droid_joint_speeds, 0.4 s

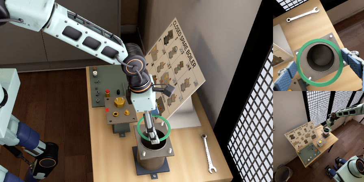R joints 40 32 36 100 -29 37 16, 597 -121 981, 30 -4 -95, -11 -99 1, 109. Torso joints 360. Base. Camera 458 -718 1735, 8 71 -70, 100 -7 5

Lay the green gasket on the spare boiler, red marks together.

[-0.04, 0.09, -0.07, 0.01, -0.05, -0.09, 0.02, 0.24, 0.000, 0.000, 0.000, 0.000]
